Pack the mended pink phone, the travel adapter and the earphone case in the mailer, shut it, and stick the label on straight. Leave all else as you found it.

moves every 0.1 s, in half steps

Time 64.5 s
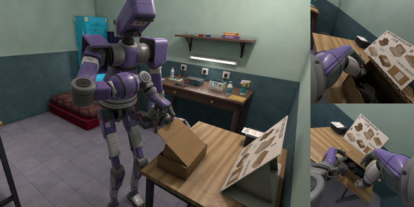C522 R516614466508600496587491452066t515507625i524588626m506587626r490540566e432571431 L551638473547543423414500448000t516462624i524446625m507447625r490457556e512623570

R496522507503512504500 Lt500497499i499502499m500502499
R499510502 Lt500501500i500499500m500499500
R500504500500500500500m500501500 Lt500501500
R500502500 Lt500502500i500498500m500498500
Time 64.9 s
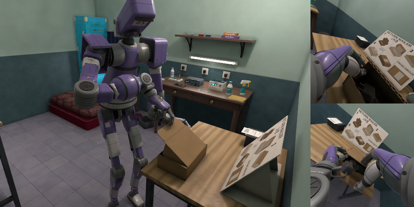C522 R516617467506600497585493448079t515500625i524594626m506594625r490540566e434573432 L551638473547544423414500448003t516463624i524444625m507446625r490457556e512623570

Lt500502500i500498500m500497500
Lt500506500i500494500m500493500r500501502
Lt500506500i500492500m500491500r500501505
Li500494500r500503506
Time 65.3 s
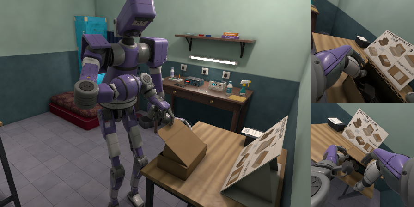C522 R516617467506600497585493448080t515500625i524594626m506594625r490540566e434573432 L551638472546544423414500449014t516468624i524438625m507439625r490458558e512623570

Lr500502506
L499500502r500501505
Ri499500499 L489496517t499501500r500500504
L479492534503500499500
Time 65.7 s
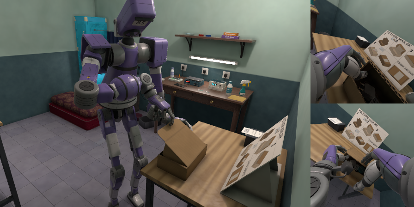C522 R516617467506600497585493448080t515500625i524594625m506594625r490540566e434573432 L550638474546544423414500449019t516470624i524435625m507436625r490460565e511623571

L489484553514508496500
L514474562527518492500t500501500i499499500m499499500
Ri501500501 L536466556539526491500e571470567
L546460541546532491500t500503500i500497500m500497500e586462551
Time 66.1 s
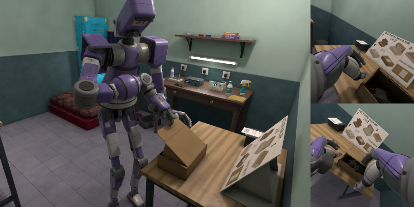C522 R516617467506600497585493448080t515500625i523595625m506595625r490540566e434573432 L551634485540554426409511459021t515471624i523435625m506435625r490460566e518619583

L543458516551534493500t500504500i500497500m500496500e588464522
L536464497553534499500e579470492
Ri500499500 L532464483553534499500t500505500i500495500m500495500e579474467
R499504502 L531462476555536500500t500503500i500497500m500497500e577472453
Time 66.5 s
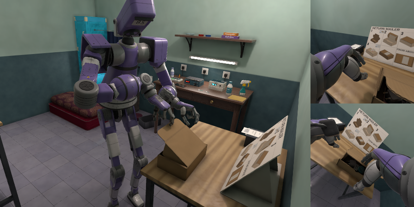C522 R516617467506600497585493448080t515500625i524595626m506595625r490540566e434573432 L559626486526578442404524489030t515475624i524431625m506431625r490460566e535613584

R492520507 L527464471555534500500t500506500i500494500m500494500e572472439
R484536512498500499500 L522466467552534501500t500503500i500498500m500498500
R478552515m500499500 L517474464549532501500t500507500i500493500m500494500
R478556515499500497500 L513476459546530504500t500503500i500498500m500498500
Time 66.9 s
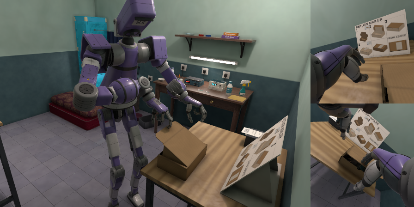C522 R513623469507600496585492448080t515500625i524595625m506595625r490540566e432577434 L563621481515594470405522520040t515481624i524426625m506426625r490460566e548607570

R481560515e480530512 L506482451536526510500t500507500i500493500m500493500
R483560511499500497500e484526512 L500486441527522517500t500502500i500498500m500498500
R486556509m500498500 L494492431525520520500t500507500i500493500m500493500
R490546506498500499500 L487496423523520521500t501502500i500498500m500498500
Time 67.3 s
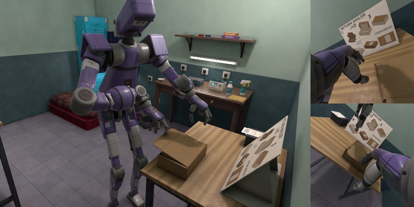C522 R510635472509600495585490448080t515500625i524594625m506596625r490540566e428583436 L563618470502600491408505539051t514486624i524420625m506420625r490460566e552603553

R495526504m500497500 L484500421523518521500t501507500i500493500m500493500
R499510502 L483502423523518521500t500502500i500499500m500499500
R500502500 L482506424524520519500t500507500i500494500m500494500
L482516431520520518500t500502500i500499500m500498500
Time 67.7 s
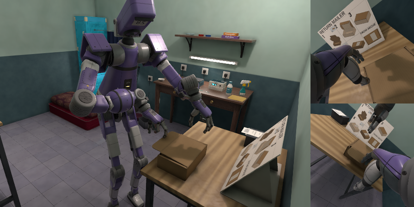C522 R509638472509599494585490448080t515500625i524594625m506594625r490540566e427585437 L559618457488599506414487549060t515491624i524415625m506415625r490460566e550597533

L478532436514514517500t500507500i500493500m500493500
L476548444507508513500t500510500i500489500m500490500e484480457
L474562452503504511500t500515500i500488501m500485500e488486471
L477568463501502507500t500514499i500487499m500485500e484498483
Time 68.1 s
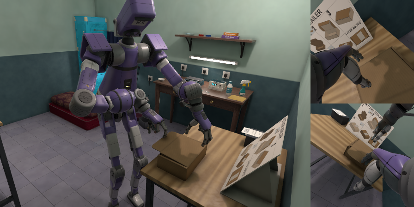C522 R509638472509599494585490448079t515500625i524594625m506594625r490540566e427584437 L554627443478596518422471555086t515503624i524402626m506403626r490460566e546591522

L482568479496502503500i500492499
L487560495493502496500t500504499
L490548506493500492500
Rm499499500 L490534506493498492500
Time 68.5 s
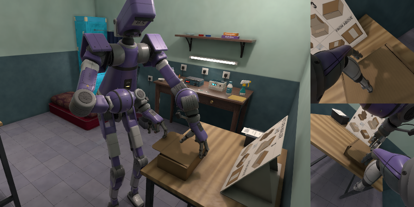C522 R509638472509599494585490448079t515500625i524594625m506593625r490540566e427585437 L550639441479596516422473557096t515512623i524396625m506393626r490460566e543595523

L494518503
Li500498499
Rm500500501
hold
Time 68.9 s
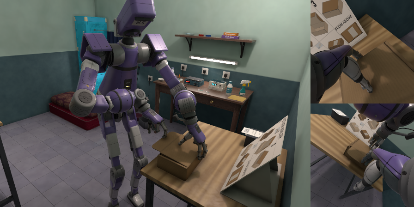C522 R509638472509599495585490448079t515500625i524594625m506593625r490540566e427585437 L550642441480597514421476557096t515512623i524398625m506393626r490460566e542597524

R498504499m500501500 L499500502499500497500
R493520496499498497500m501502500 L489504503493500492500
R489536492 L480508503490498485500
R488548493497498496500 L482510504491498486500i500496499
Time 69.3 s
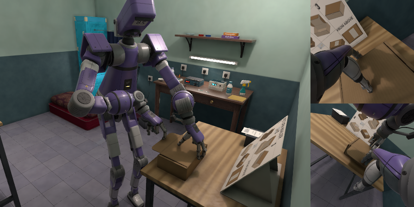C522 R508642471510599494585488449080t515500625i524594625m507594626r490540566e425586438 L548642442486598510420483557096t515512623i523397625m506393626r490460566e542599526

R492550498m500501500 L488506501493500492500i501496499
R492552502497500496500e491518513
R492550502 L497508501499500497500i500499500
R491542504m499498501 Lt502498501
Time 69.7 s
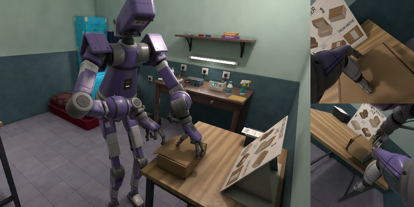C522 R507649472513599492585484450080t515500625i524594625m507596625r490540566e422589440 L547642441489599507419487557096t514513622i524394624m506393626r490460566e541600527

R491532504500500500500 L499508502500500500500
R496522503498500495500 L500506500501500503500
R502516496496500491500 L500502500504500505500t503499501
R509512491493500487500m500502500 L504498497511500513500
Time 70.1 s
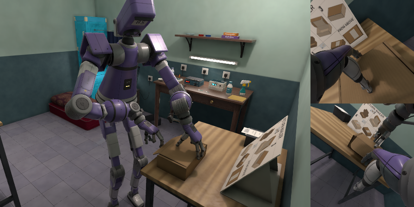C522 R506655472517598490585480450079t515500625i524594625m506594626r490540566e420592443 L547642442487599509419484557096t514512623i524393624m506393626r490460566e541600527

R517508486491500486500 L507490495515500522500
R519498485491500486500 L511486492518500526500i500502501
R522486485493500487500 L509486491520500527500t499500500m500502500
R523472483494502490500m500506500 L508486493521500529500
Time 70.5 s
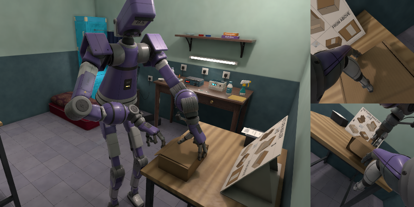C522 R509655470526595485582470452076t515500625i524593626m506588626r490540566e419594444 L549640441471594520423465554096t517512623i524391623m507390625r490460566e541594520

R523464483497502494500i500501500m500509500e511486488 L506486492519500528500i500505502m500505501
R522458485m500512499e514480483 L506488494518500526500t499501500i500507503m500507501
R522456485502500501500i500504499m500513499 L503490495516502525500i500508503m500509502
R519460485503500506500i500503499m500514499 L501494498513502518500i500509503m499509502
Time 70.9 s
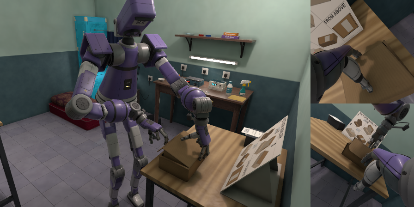C522 R513648467528595484581467452077t515500625i524594626m506590625r490540566e421591442 L550637440455584532432445548096t515512623i524391623m507389624r490460566e540584510

R519464485503500506500i500501500 L500496500508500511500m499509502
R521474486505500507500m499511499 Li500507503m499508501
R521486486505500507500i500499500 Li500506502
R516492488502500505500
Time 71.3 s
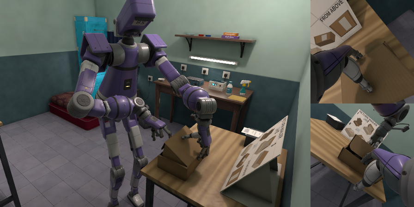C522 R516643465523596487583473451082t515500625i524595625m506598625r490540566e424588439 L550636440451580534434440546096t515512623i524396625m506394625r490460566e540581508

R507496495501500503500m500505500
Rm500504500 Li500503501m501504500
Rm500503500
Rm500501500 Li500501500m501502500
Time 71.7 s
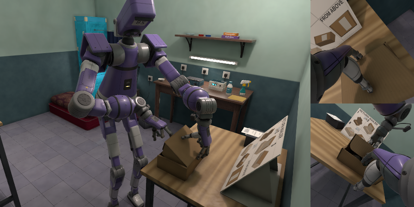C522 R517642464522597487583474451082t515500625i524594625m506598625r490540566e425587439 L550636440451580534434440546096t515513623i524397625m506396625r490460566e540581508

hold
Rm501500500 Lt500499500i499501500m500501501
Li499500500
Rm501500500 Li499499500m500500501
Rm500499500 Li500498499
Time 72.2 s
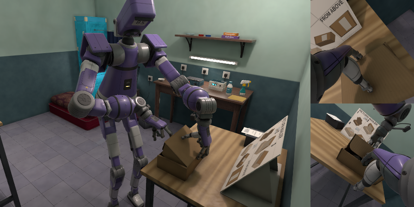C522 R517642464522597487583474451081t515500625i524594625m506597625r490540566e425587439 L550636439451580534434440546096t515512623i523397625m506396626r490460566e540581508

hold
Li500499500m500500499
hold
Rm500501500
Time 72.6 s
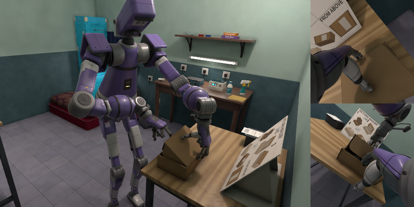C522 R517642464522597487583474451080t515500625i524594625m506594625r490540566e425587439 L550636440451580534434440546096t515512623i523394624m506394625r490460566e540581508

hold
Lm500500501
hold
Lm500500501
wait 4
Rm501501500
Lm500500499
hold
hold
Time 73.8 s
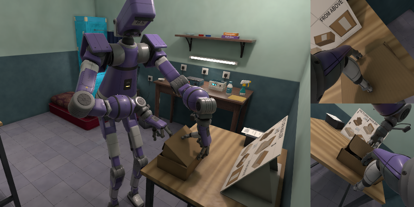C522 R517642464522597487583474451079t515500625i524594625m507594625r490540566e425587439 L550636440451580534434440546096t515512623i523394624m506393625r490460566e540581508

Rm500502500
Li501500500
Lm500501501
R501500498
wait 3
Rm499503500
hold
hold
Li499500500
Lm500502500
Rm500503500
hold
Li500501500
hold
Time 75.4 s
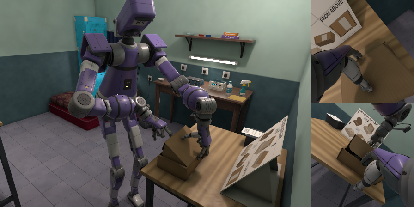C522 R517642464522597487583474451080t515500625i524594625m506594626r490540566e425587439 L550636440451580534434440546096t515512623i523394624m506393625r490460566e540581508

hold
Rm499504499
hold
Li501500500
hold
Li501501500
Rm500503500 Lt500501500
Li500501501
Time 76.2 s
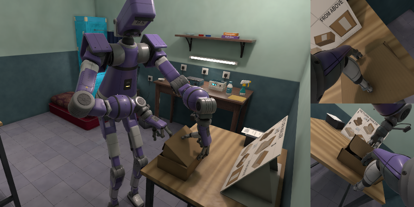C522 R517642464522597487583474451080t515500625i524594625m506594625r490540566e425587439 L550636440451580534434440546096t515512623i524394624m506393625r490460566e540581508

Li499502501
Li499501500
hold
Lm499503500
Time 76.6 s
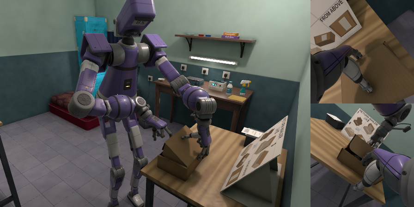C522 R517642464522597487583474451080t515500625i524594625m506594625r490540566e425587439 L550636440451580534434440546096t515513623i524394624m506393625r490460566e540581508

Rm500503500 Li500502501
Lt500499500i500505502
Li500506502m500502501
hold
Li499506501
Li499507502
L497500501500500500500i499508502
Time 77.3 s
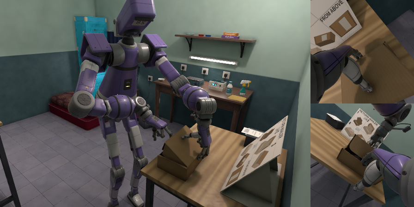C522 R517642464522597487583474451080t515500625i524594625m506594625r490540566e425587439 L550636439451580534434440546096t515512623i523396624m506394625r490460566e540581508

R504500497501500503500 L496502503497500496500i499510503
R504500497503500504500 L495504504495500493500
L494506503492500489500i500510502
L491508504491500486500i500510502m500499500
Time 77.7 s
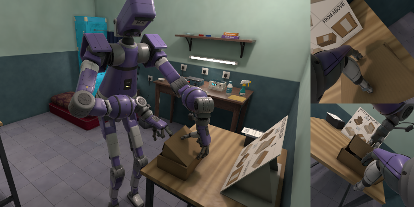C522 R517642464521597488584476451079t515500625i524594625m506593626r490540566e426586439 L550637440455584531431445548096t515514622i523399626m506395626r490460566e540585511

Rm501504499 L489508508488502484500
R500498500 L489510508487502482500i500509502
R496498503m500506499 L489512508485500481500t501497501
R490498506 L489512508486500479500
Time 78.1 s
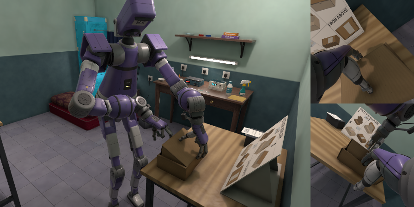C522 R517642465521597488584476450078t515500625i524594625m507592625r490540566e425587439 L549639440466591524426459552096t515514622i524401626m506394626r490460566e541592517

R483496511m500507500e494498499 L487514507486500479500t501496501
R478496515m500506500 L489516508486500479500e504526534
R474494518501500503500 L489516508485500478500t500495501i499507501
R474494518502500505500m500498500 L492516507485500478500i499505501
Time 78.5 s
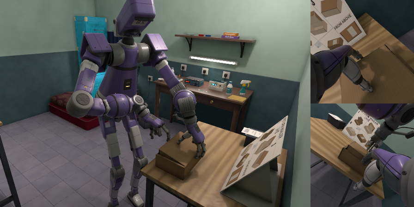C522 R513642467521597488583476450082t515500625i524594625m507598625r490540566e423587439 L548641441478596516421473555096t516512623i524405627m506394626r490460566e542597523

R477494517502500505500m500496500 L493516505485500481500t500496501i499503501
R482494513503500504500 L495514504490500485500i499503501
R488496509 L496510503494502490500i499503500
R493498505 Li500502500
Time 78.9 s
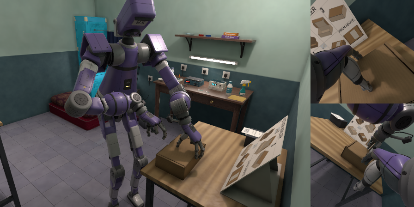C522 R509640470518598489584479450080t515500625i524594625m507595625r490540566e422587439 L547643441490599507419488557096t516511623i522404627m506394626r490460566e541600528

L499504502499500497500i500501500
Lt500497500
hold
Li500501500
